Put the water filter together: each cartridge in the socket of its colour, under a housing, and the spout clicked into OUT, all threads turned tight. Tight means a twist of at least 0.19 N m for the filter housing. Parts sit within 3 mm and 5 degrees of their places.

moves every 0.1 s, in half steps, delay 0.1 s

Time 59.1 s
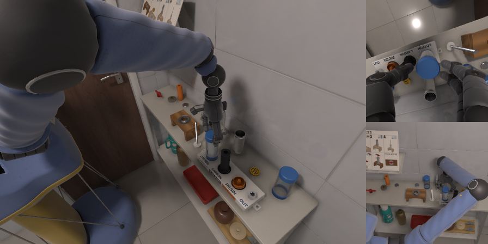C540 R517636385500600500474500597064t500456676i515542678m485543678e458507300

R497496501498402499500
R497496501500402500500
R498496499500402500500
R498496499500402500500
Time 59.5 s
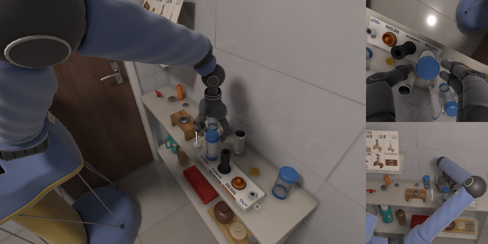C540 R517636386500600500421500561064t500456676i515542678m485543678e456501305

R497496501500402500500
R497496501501402498500
R497496501501400498500
R496496498500402500500
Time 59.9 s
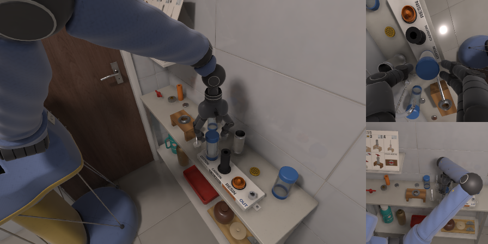C540 R517636386500600500402500482064t500456676i515542678m485543678e453496310

R497496501500402500500
R497496501500402500500
R497496501501402498500
R497496501501402498500
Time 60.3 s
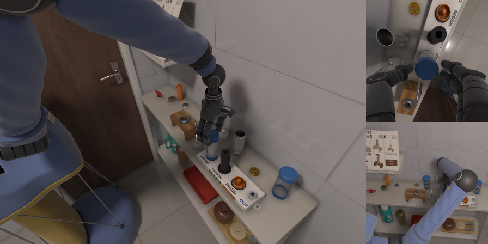C540 R517636385499600500440499420064t500456676i515542678m485543678e449490316

R496496498500402500500e487476541
R496496500498404499500
R496496503500406500500e494486528
R497496501500406500500e502500508
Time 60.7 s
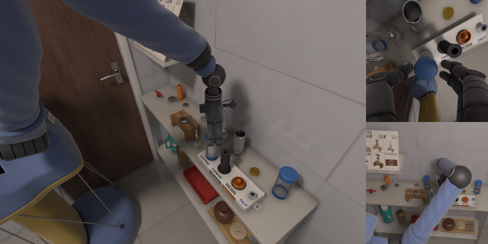C540 R517636385500600500510500400064t500456676i515542678m485543678e445484325

R498496499500406500500e505506498
R496498498500406500500e505506498
R497496501500406500500e507504499
R497496501500414500500e516514484
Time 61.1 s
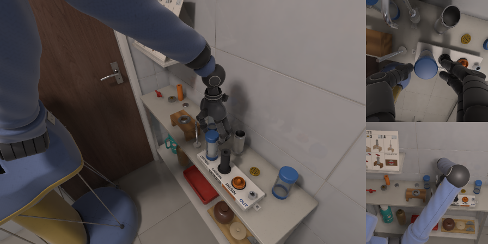C540 R517636385499600500573500431064t500456676i515542678m485543678e445483326

R497496501500426500500e526532460
R498498499500450500500e524534461
R496498498500478500500
hold
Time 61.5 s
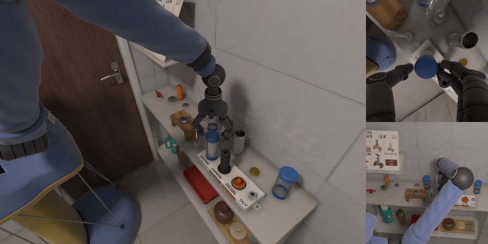C540 R517635385499600500598501478064t500456676i515542678m485543678e447487320

hold
hold
hold
R498498499t500505500i500495500m500494500e514514492
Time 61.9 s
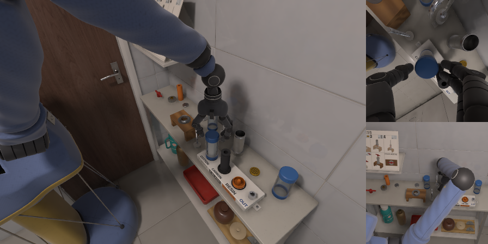C540 R517635386499600500598501481064t500456676i515542678m485543678e447487319

R498500499e518520485
Rt500505500i500495500e515516490
Rt500499500i500495500m500494500
Rt500499500i500495500m500494500
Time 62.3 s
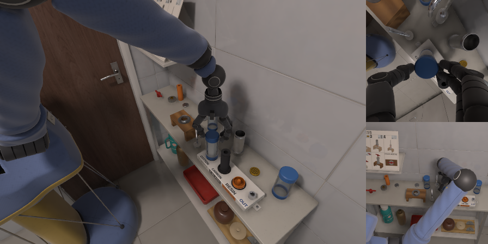C540 R517636385499600500598501480056t500459677i515538678m485538679e449489317

R497496501i500495500m500494500
Ri500494500m500494500
R497496501501504498500i500499500m500494500
R497496501500520500500t500506499i500496499m500496499e522532471
